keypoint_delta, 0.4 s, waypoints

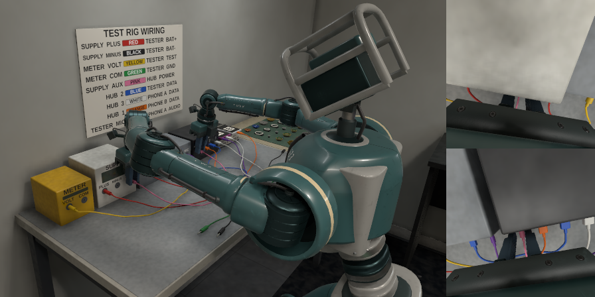R -66 549 1317, -15 98 10, 59 1 81, 18. L -264 551 1048, -14 98 11, 59 -1 81, 18. Base. Camera 611, 2 38 92, 100 -4 0

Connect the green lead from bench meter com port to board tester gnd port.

R508484499500500501501500500 L506487497498500500499500499
